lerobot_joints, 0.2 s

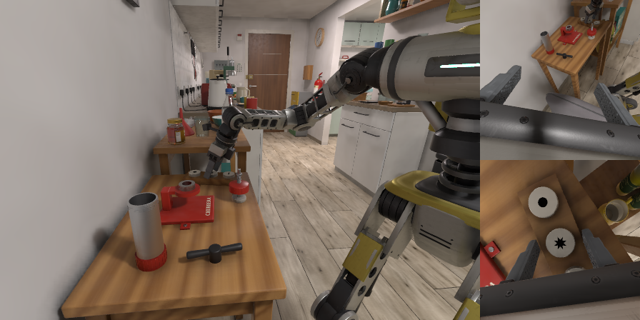R joints -23 56 22 109 -139 80 50, 353 -530 801, 28 -29 -91, -71 -70 1, 64. L joints 21 57 20 124 -62 86 -51, 349 227 1117, 29 -85 -45, -91 -10 -40, 110. Torso joints 373. Base. Camera 609 168 1100, -44 -83 -33, -88 47 0
{"right_j1.pos": -22.6, "right_j2.pos": 56.0, "right_j3.pos": 22.0, "right_j4.pos": 109.0, "right_j5.pos": -139.4, "right_j6.pos": 80.5, "right_j7.pos": 49.9, "right_grip.pos": 59, "left_j1.pos": 20.5, "left_j2.pos": 56.9, "left_j3.pos": 20.4, "left_j4.pos": 123.6, "left_j5.pos": -61.9, "left_j6.pos": 86.5, "left_j7.pos": -50.9, "left_grip.pos": 100, "t1.pos": 373.4, "forward.pos": 0.0, "left.pos": 0.0, "turn_left.pos": 0.0}

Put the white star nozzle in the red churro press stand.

{"right_j1.pos": -22.5, "right_j2.pos": 56.0, "right_j3.pos": 22.0, "right_j4.pos": 108.9, "right_j5.pos": -139.3, "right_j6.pos": 80.5, "right_j7.pos": 49.9, "right_grip.pos": 33, "left_j1.pos": 20.5, "left_j2.pos": 56.9, "left_j3.pos": 20.3, "left_j4.pos": 123.6, "left_j5.pos": -61.9, "left_j6.pos": 86.5, "left_j7.pos": -50.9, "left_grip.pos": 100, "t1.pos": 373.4, "forward.pos": -0.1, "left.pos": 0.0, "turn_left.pos": 0.0}
